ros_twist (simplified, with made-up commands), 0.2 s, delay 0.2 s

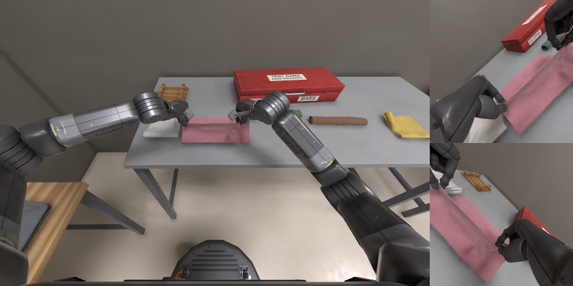R 565 -102 952, 18 5 -98, 95 26 18, 0, tips 10 46 122, 22 50 124, 6 45 63, -10 43 56, -22 42 51. L 562 117 951, 16 -10 -98, -95 25 -18, 0, tips 14 -40 125, 17 -50 125, 7 -45 63, -10 -43 56, -22 -42 51. Base. Head 0 49. Camera 85 0 1398, 64 0 -77, 0 -100 0

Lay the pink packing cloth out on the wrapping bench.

right_twist: {linear: {x: 0.014, y: 0.000, z: -0.003}, angular: {x: -0.03, y: 0.08, z: 0.00}}
right_gripper: {position: 0.000}
right_thumb: {thumb_x: 0.000, thumb_y: 0.000, thumb_z: 0.000}
right_index: {index_x: 0.000, index_y: 0.000, index_z: 0.000}
right_middle: {middle_x: 0.000, middle_y: 0.000, middle_z: 0.000}
right_ring: {ring_x: 0.000, ring_y: 0.000, ring_z: 0.000}
right_little: {little_x: 0.000, little_y: 0.000, little_z: 0.000}
left_twist: {linear: {x: 0.016, y: 0.002, z: -0.008}, angular: {x: 0.05, y: 0.04, z: 0.00}}
left_gripper: {position: 0.000}
left_thumb: {thumb_x: 0.000, thumb_y: 0.000, thumb_z: 0.000}
left_index: {index_x: 0.000, index_y: 0.000, index_z: 0.000}
left_middle: {middle_x: 0.000, middle_y: 0.000, middle_z: 0.000}
left_ring: {ring_x: 0.000, ring_y: 0.000, ring_z: 0.000}
left_little: {little_x: 0.000, little_y: 0.000, little_z: 0.000}
cmd_vel: {linear: {x: 0.000, y: 0.000}, angular: {z: 0.00}}
head: {pan: 0.00, tilt: 0.00}
